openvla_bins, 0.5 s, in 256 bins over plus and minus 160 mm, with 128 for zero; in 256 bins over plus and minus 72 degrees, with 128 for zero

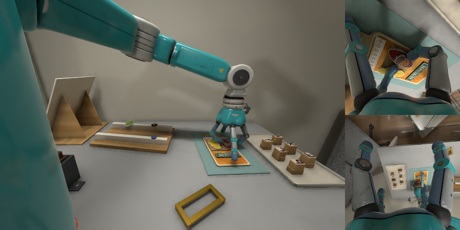R 279 -46 95, 0 95 33, -65 -25 72, 126, tips 0 -73 123, 72 0 123, 0 72 123, -72 0 123. L 183 97 427, -1 96 28, 98 6 -20, 27, tips 0 20 111, 94 0 110, 0 -20 111, -95 0 109. Head 49 19. Camera 1045, 0 -95 -33

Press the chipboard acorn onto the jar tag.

128 128 128 128 128 128 255 128 128 128 128 128 128 128 128 128 128 128 128 138 122 123 128 128 128 55 128 128 128 128 128 128 128 128 128 128 128 128 128 128
